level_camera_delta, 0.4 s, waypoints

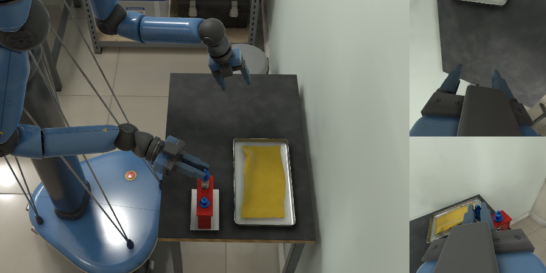R -6 1168 726, 91 19 -36, -37 0 -93, 17. L 96 1215 1082, 34 94 0, -94 34 1, 70. Base. Camera 1335, 0 81 58, 100 0 0

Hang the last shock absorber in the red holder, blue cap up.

R500545500500500500484 L500500500500500500500 B499501500
